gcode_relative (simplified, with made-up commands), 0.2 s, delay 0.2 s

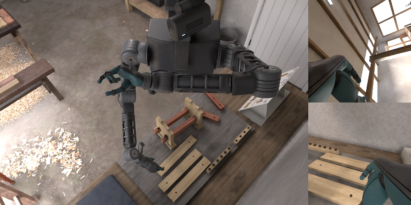R 390 -109 892, -37 29 -88, 63 77 -1, 49, tips 15 3 124, 16 90 125, 6 43 74, -10 40 66. L 391 -264 1666, 69 -72 0, 64 61 -47, 22, tips 16 -21 124, 15 -72 125, 7 -43 74, -10 -40 66. Base. Camera 884 14 2323, -55 -12 -83, -12 99 -6

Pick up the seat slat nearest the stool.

T1 G91 G1 X1.8 Y1.6 Z-5.7 A0.0 B0.0 C0.0 S48.5
